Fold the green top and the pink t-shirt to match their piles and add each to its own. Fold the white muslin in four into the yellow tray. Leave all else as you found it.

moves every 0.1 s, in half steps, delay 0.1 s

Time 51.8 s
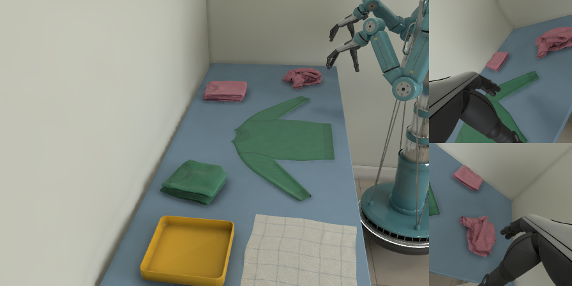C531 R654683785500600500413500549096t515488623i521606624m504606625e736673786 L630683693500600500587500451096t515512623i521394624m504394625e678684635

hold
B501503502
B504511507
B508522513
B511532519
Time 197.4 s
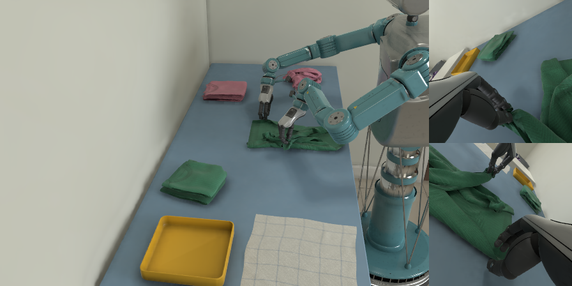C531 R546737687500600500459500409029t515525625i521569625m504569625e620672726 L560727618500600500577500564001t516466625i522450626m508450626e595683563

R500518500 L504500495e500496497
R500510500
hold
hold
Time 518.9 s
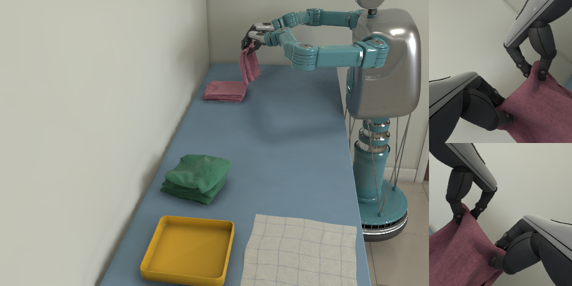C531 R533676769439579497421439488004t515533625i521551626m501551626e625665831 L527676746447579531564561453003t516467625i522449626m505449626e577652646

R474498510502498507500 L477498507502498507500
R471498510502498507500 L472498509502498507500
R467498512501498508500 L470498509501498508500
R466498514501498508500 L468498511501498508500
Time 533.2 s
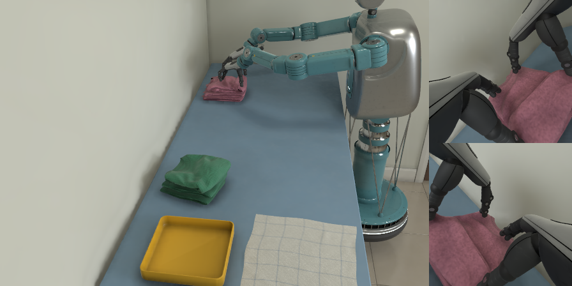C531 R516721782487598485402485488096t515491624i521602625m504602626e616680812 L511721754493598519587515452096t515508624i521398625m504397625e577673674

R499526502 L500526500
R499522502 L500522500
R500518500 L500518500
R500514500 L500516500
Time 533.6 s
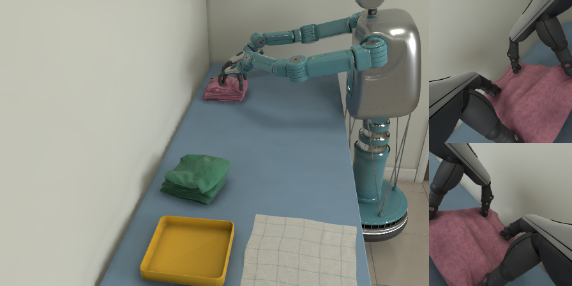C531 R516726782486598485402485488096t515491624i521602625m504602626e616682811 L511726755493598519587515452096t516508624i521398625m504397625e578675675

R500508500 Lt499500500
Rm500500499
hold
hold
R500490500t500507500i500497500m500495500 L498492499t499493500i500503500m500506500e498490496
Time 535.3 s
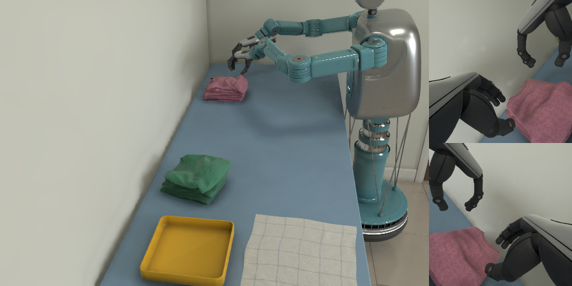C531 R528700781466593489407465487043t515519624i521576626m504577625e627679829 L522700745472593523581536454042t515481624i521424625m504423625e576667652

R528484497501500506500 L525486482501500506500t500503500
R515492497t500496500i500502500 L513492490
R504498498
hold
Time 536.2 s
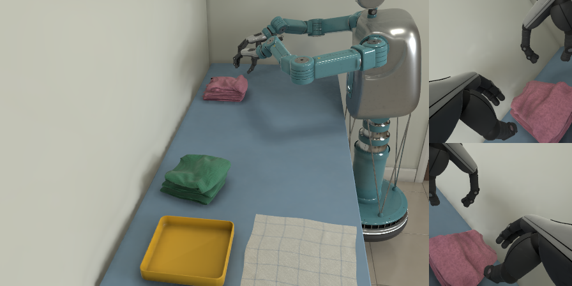C531 R532698780464593489408463487047t515516624i521577625m504578625e629680830 L525698743470593523580538454047t515484624i521422625m504423625e577666648

B499514502
B499519503
B499524503
B499529504
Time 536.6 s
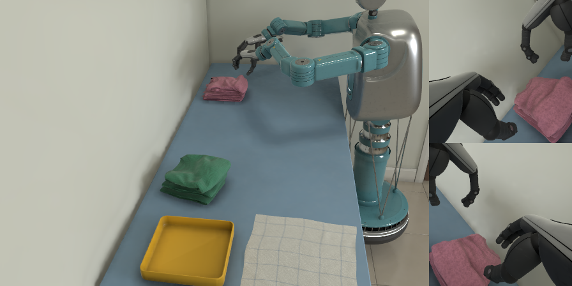C531 R530698772464593489408462486047t515516624i521577625m504578625e626680822 L523698735470593523581538454047t515484624i521422625m504423625e576666639

B499533505
B498537505
B498542506
B498546506
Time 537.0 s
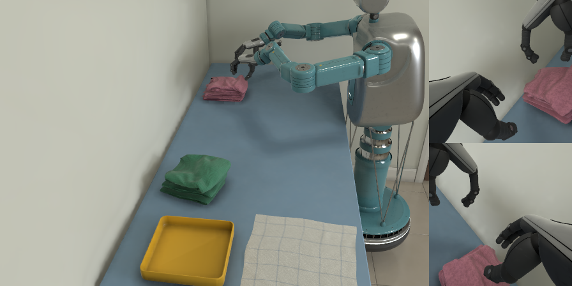C531 R526698752464593488409463485047t515516624i521577625m504578625e621680805 L520698715470593522581538456047t515484624i521422625m504423625e574666622

B497550507
L500500500 B497553508
B497556508
B497559508
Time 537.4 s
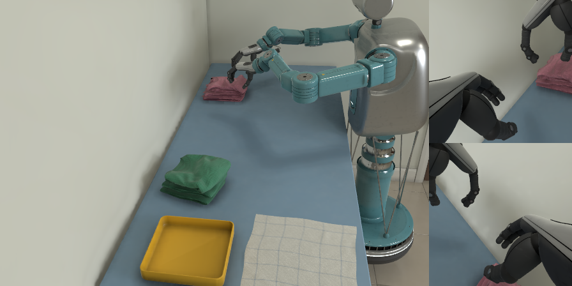C531 R520698726464593488409463482047t515516624i521577625m504578625e615680781 L515698689469593522582538458047t515484624i521422625m504423625e571666597

B497562509
B497565509
B497568509
B496570510
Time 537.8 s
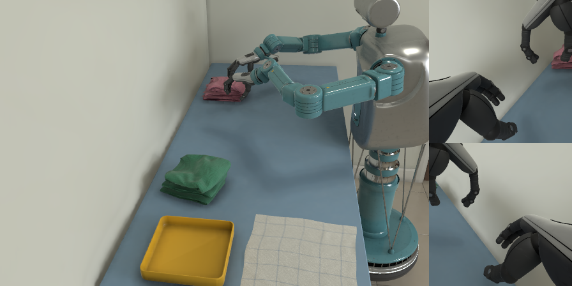C531 R515698698465593487409463480047t515516624i521577625m504578625e608680752 L511698661469593521583538459047t515484624i521422625m504423625e569666566

B496571510
B496572510
B496573510
B496574511
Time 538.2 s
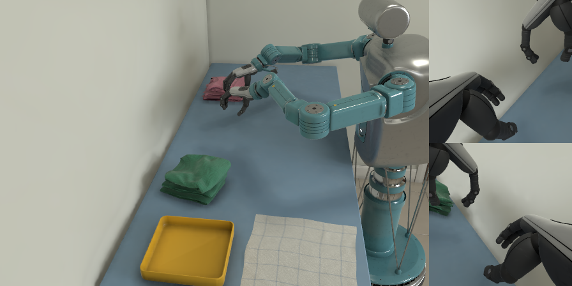C531 R510698662465593486410463478047t515516624i521577625m504578625e600680718 L507698625468593520584538462047t515484624i521422625m504423625e567666532

B496575511
B496575510
B496574510
B496574510
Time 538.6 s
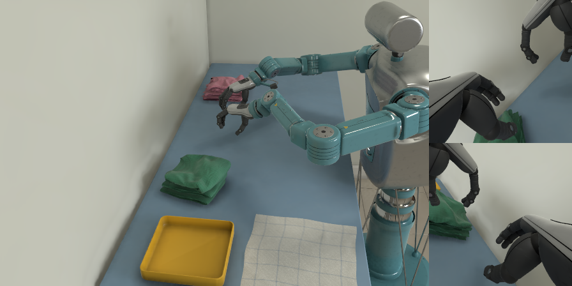C531 R505698620466593485411463474047t515516624i521577625m504578625e594680683 L503698582467593519586538465047t515484624i521422625m504423625e567666496

B496573511
B497572510
B497570510
B496569510
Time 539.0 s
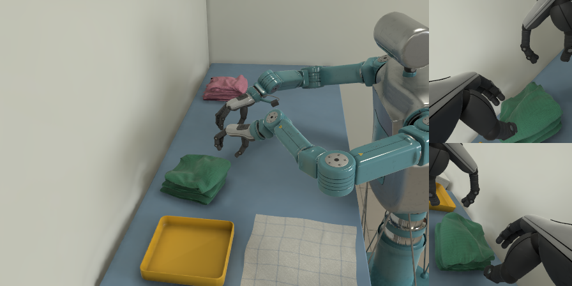C531 R502698583466593483412463472047t515516624i521577625m504578625e589680650 L501698545467593518587538468047t515484624i521422625m504423625e568666461

B496567510
B497564509
B497561508
L499500502 B497558508
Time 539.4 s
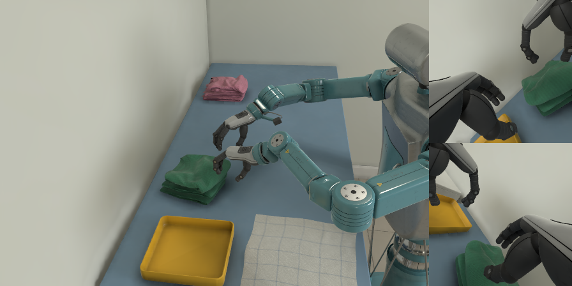C531 R500698550467593483413463469047t515516624i521577625m504578625e585680619 L500698513466593517588538470047t515484624i521422625m504423625e569666430

B497556508
B498552507
B498548507
B498544506
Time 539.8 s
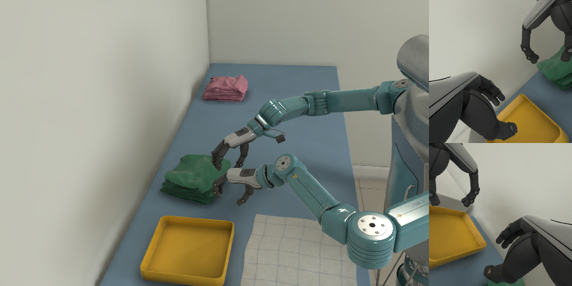C531 R499698523467593482413463467047t515516624i521577625m504578625e583680594 L500698486466593516588538472047t515484624i521422625m504423625e571666405

B498540506
B498536505
B498532504
B499527504
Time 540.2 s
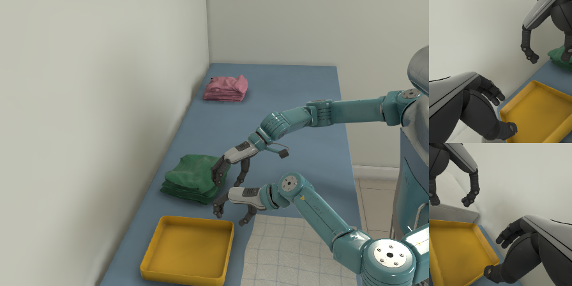C531 R499698507467593481414463466047t515516624i521577625m504578625e581680577 L500698469466593516589538473047t515484624i521422625m504423625e573666388

B499522503
B499518502
B499513502
B500508502
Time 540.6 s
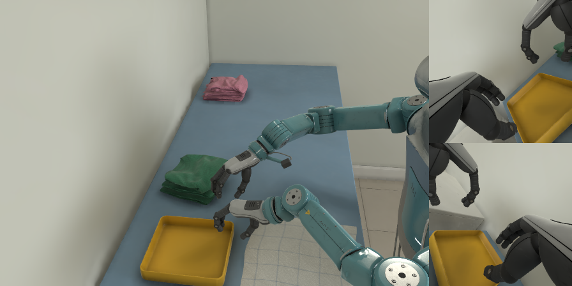C531 R499698496467593481414463465047t515516624i521577625m504578625e581680568 L501698458465593516589538474047t515484624i521422625m504423625e574666379

hold
hold
hold
hold
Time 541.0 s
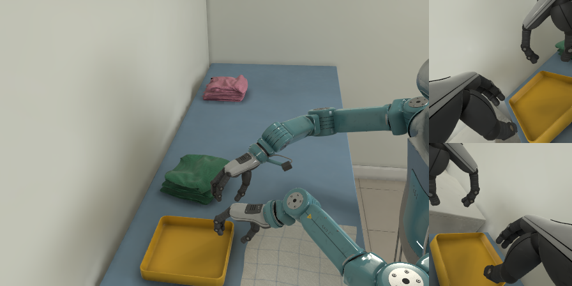C531 R499698495467593481414463465047t515516624i521577625m504578625e581680567 L501698457465593515589538474047t515484624i521422625m504423625e574666378

hold
R503500500501498498500 L512500502498504499500
R505500497501494498500 L523500503497510497500
R508500496504492498500 L533500501497514497500
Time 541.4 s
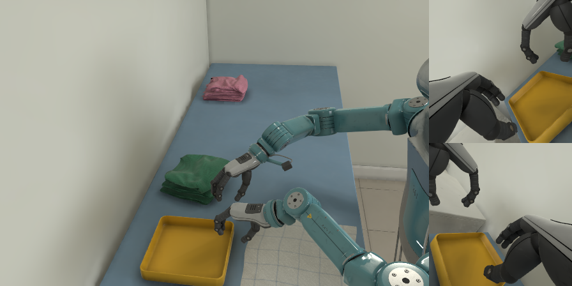C531 R499698494468593481414463464047t515516624i521577625m504578625e581679567 L502698457466593515589537472047t515484624i521422625m504423625e574666377

R508502496504490498500 L539502503497516497500
R509502495503490497500 L545502505495520496500
R511504496504488495500 L549504506494522495500
R512506494504486495500 L555504505494524495500
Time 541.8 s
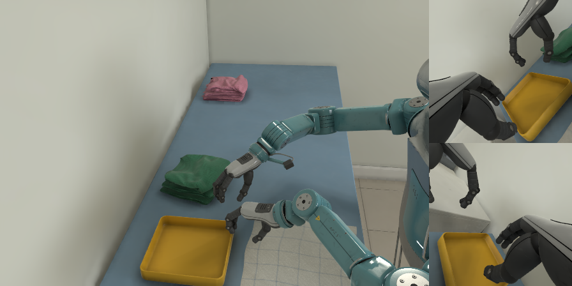C531 R501698493471594481416466457047t515516624i521577625m504578625e581678568 L511698458470594517585534460047t515484624i521422625m504423625e577665372

R513508493505484497500 L559508506492528494500e513484477
R513510493507484495500 L562510506492530494500e513484477
R515510494507484495500 L563512507492530494500e513488477
R515514491505482494500 L565514509492530494500e511490483
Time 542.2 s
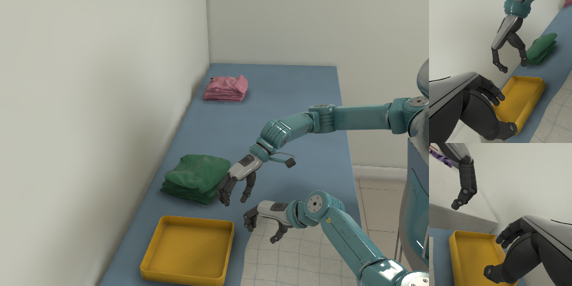C531 R504700492476595482421470447047t515516624i521577625m504578625e580677568 L524700459477596517576529442047t515484624i521422625m504423625e580662368

R513514493505482494500 L562514509492532494500
R513516493507482495500 L562516509492532494500
R513518493507484495500 L562518509491530492500
R512520494507484495500 L559520509491530492500
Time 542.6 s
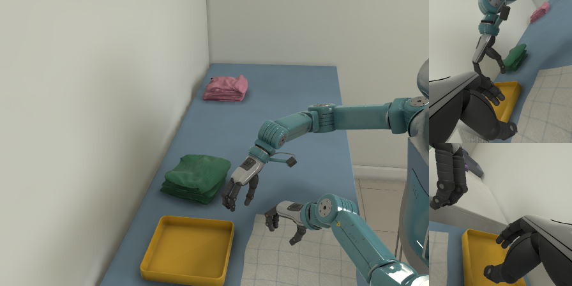C531 R507703491482597484427476436047t515516624i521577625m504578625e580677568 L537704461484598515562522425047t515484624i521422625m504423625e581661365

R512520494505484494500 L558520511492530494500
R512522494505482494500 L558522511493530492500
R511522493507482495500 L558522511492532494500
R511524493507482495500 L557522510492532494500
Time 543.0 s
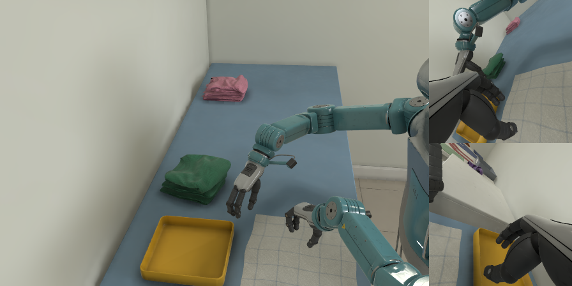C531 R510708489488598486436482425047t515516624i521577625m504578625e579677566 L552708463493599512543514411047t515484624i521422625m504423625e581661365

R511524493507484495500 L555524511492530494500
R511526496507482495500 L555526511492530494500e491498511
R511528496508480496500 L555530511493532497500
R509536495508478496500 L552534511494532498500
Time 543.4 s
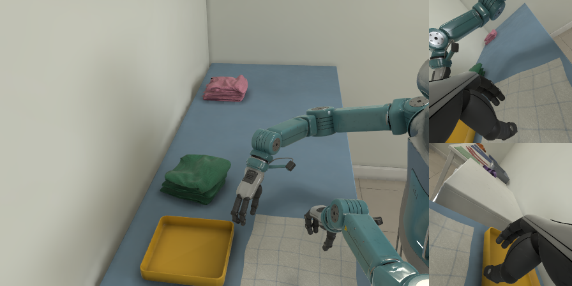C531 R512713489493599490445487418047t515516624i521577625m504578625e578678564 L562713465498600508525508403047t515484624i521422625m504423625e580661367

R508540493508480496500 L552540511496532499500
R508544496507480495500 L548544510496530499500
R509544495505480497500 L545546511494528501500
R508544496507482498500e495508483 L541544510494526501500
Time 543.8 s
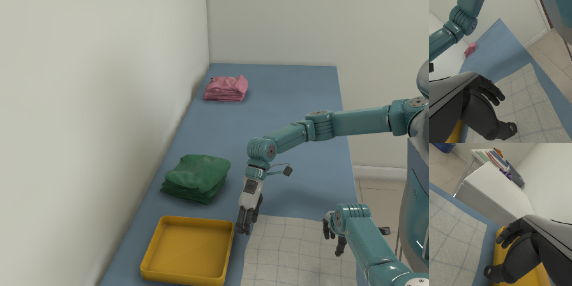C531 R514722488497600494458493410047t515516624i521577625m504578625e577681560 L573722467500600504502504400047t515484624i521422625m504423625e578665370

R507542495507484498500e494506482 L538542510496524499500
R504538498505486497500 L532538508497522497500
R504534498505488497500 L528534507497520500500
R503528497504490498500 L523528506497516500500
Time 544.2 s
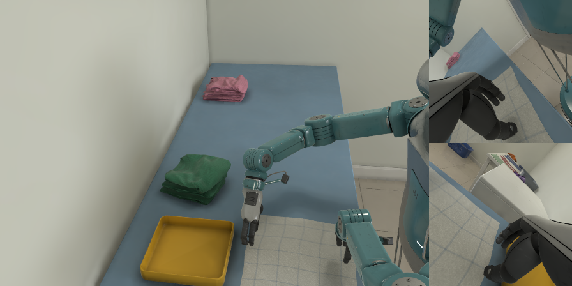C531 R516731487500600499469499405047t515516624i521577625m504578625e576683556 L581731469500600501484501401047t515484624i521422625m504423625e576670375

R503522497503492500500 L519522505497512500500
R503514500 L510512503
L504506501500502500500
R500500500 L500502500
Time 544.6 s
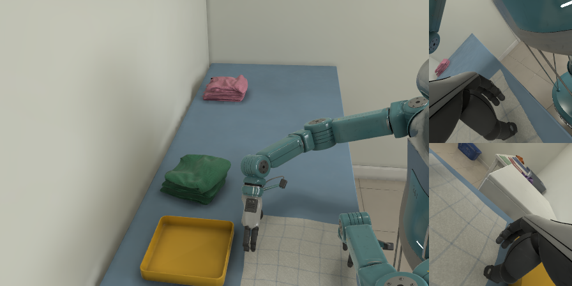C531 R516734487500600500473500404047t515516624i521577625m504578625e576684555 L583734470500600500478500402047t515484624i521422625m504423625e575671376

hold
hold
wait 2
R499500502 L499498502
hold
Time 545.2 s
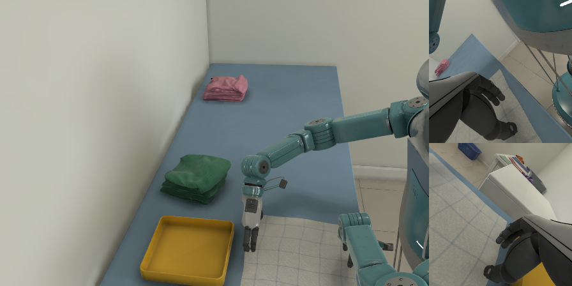C531 R516734487500600500473500404047t515516624i521577625m504578625e576684555 L583734470500600500478500402047t515484624i521422625m504423625e575671376

hold
hold
R500508500 L502508501
R503516500 L502516501e499502504
R504522498 L503524500
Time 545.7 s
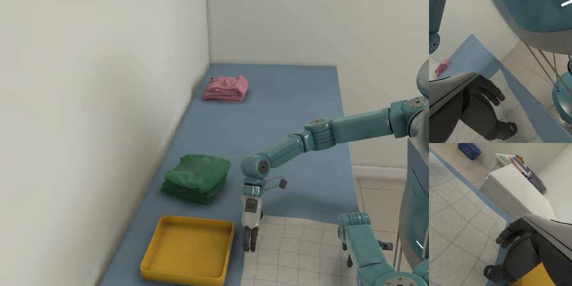C531 R516736487500600500473500404047t515516624i521577625m504578625e577685554 L583736470500600500478500402047t515484624i521422625m504423625e575672377

R504524498 L502524501
R501524498 L504524501
R500520500 L503520503
R500512500 L502512501
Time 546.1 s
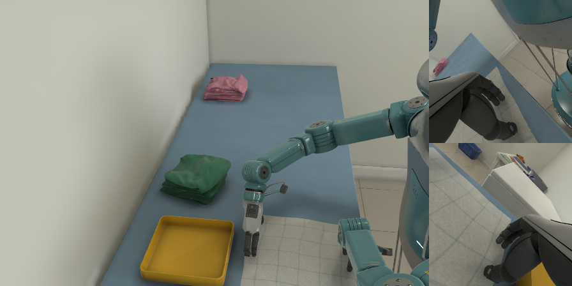C531 R517740487500600500473500404047t515516624i521577625m504578625e577687553 L584740470500600500478500402047t515484624i521422625m504423625e575674378

hold
hold
hold
Rt500505500i500495500m500495500 Lt500495500i500505500m500505500
hold
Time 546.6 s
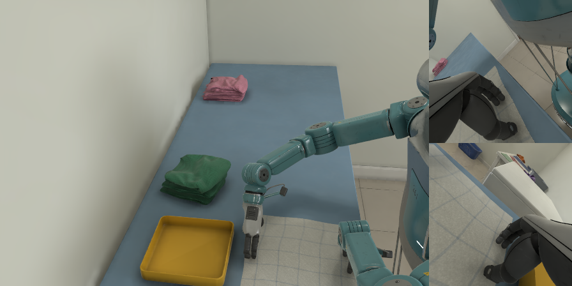C531 R517741487500600500473500404045t515517624i521576625m504577625e577687553 L584741470500600500478500402045t515483624i521423625m504424625e576675378

Rt500505500i500495500m500495500 Lt500495500m500505500
Rt500504500i500495500m500495500 Lt500496500i500505500m500505500
Rt500503500i500495500m500495500 Lt500496500i500505500m500505500
Rt500503500i500495500m500495500 Lt500496500i500505500m500505500
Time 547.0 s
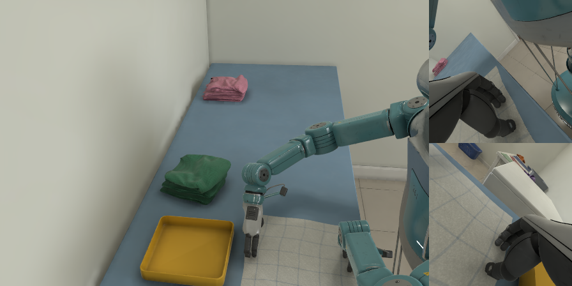C531 R517741487500600500473500404033t515522624i521569625m504570625e577687553 L584741470500600500478500402033t515478624i521429625m504431625e576675378

Rt500503500i500495500m500495500 Lt500496500i500505500m500505500
Rt500504500i500495500m500495500 Lt500496500i500505500m500505500
Rt500504500i500495500m500495500 Lt500496500i500505500m500505500
Rt500504500i500495500m500495500 Lt500496500i500505500m500505500
